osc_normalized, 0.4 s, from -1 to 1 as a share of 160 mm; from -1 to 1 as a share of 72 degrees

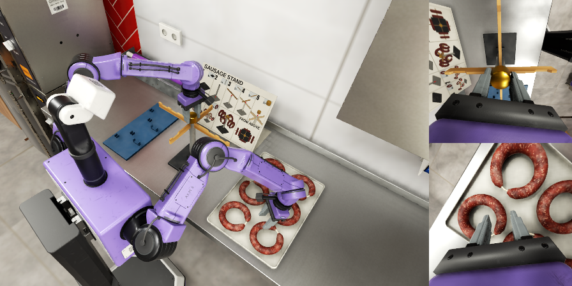R 464 -377 64, -25 18 -95, 57 82 0, 43. L 484 56 295, 0 0 -100, -100 8 0, 41. Base. Camera -76 -586 1104, 49 45 -75, 70 -71 4

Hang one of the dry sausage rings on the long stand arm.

[0.001, 0.003, -0.180, -0.001, 0.006, 0.000, 0.08, 0.000, -0.001, -0.002, -0.005, 0.000, -0.654, 0.34, 0.000, 0.000, 0.000]
